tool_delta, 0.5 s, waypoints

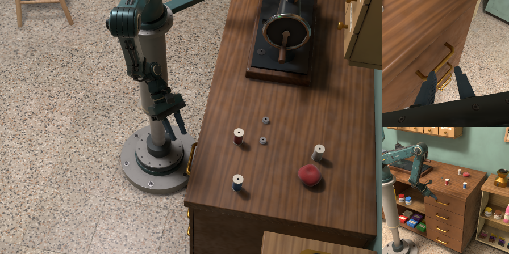R -42 1330 943, 37 73 -58, -76 -11 -63, 33. Camera 2087, 0 81 59, 100 0 0

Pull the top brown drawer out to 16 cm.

R484495522508499570497
